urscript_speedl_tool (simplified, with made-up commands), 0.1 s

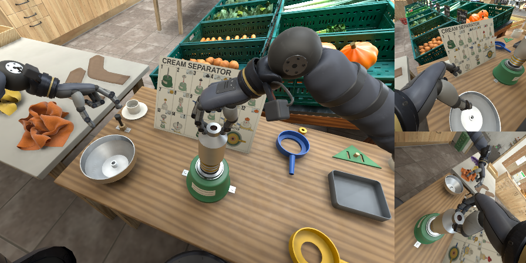R 37 334 285, -2 100 4, -98 -3 21, 27, tips 16 23 124, 24 64 125, 6 65 125, -10 43 56, -22 42 51. L -291 414 413, 48 81 -33, -57 1 -82, 84, tips 15 3 124, 24 -97 125, 6 -96 125, -10 -40 66, -21 -40 59. Base. Head 9 50. Camera 1405, 0 77 64, 100 0 0

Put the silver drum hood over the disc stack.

right: speedl(in_tool([0.004, 0.000, 0.128, 0.00, 0.00, 0.00]), a=5)
right: rq_move(223)
right: set_thumb([0.000, 0.000, 0.000])
right: set_index([0.000, 0.000, 0.000])
right: set_middle([0.000, 0.000, 0.000])
right: set_ring([0.000, 0.000, 0.000])
right: set_little([0.000, 0.000, 0.000])
left: speedl(in_tool([0.000, 0.000, 0.000, 0.00, 0.00, 0.00]), a=5)
left: rq_move(31)
left: set_thumb([0.000, 0.000, 0.000])
left: set_index([0.000, 0.000, 0.000])
left: set_middle([0.000, 0.000, 0.000])
left: set_ring([0.000, 0.000, 0.000])
left: set_little([0.000, 0.000, 0.000])
set_base([0.000, 0.000, 0.00])
set_head([0.00, 0.00])
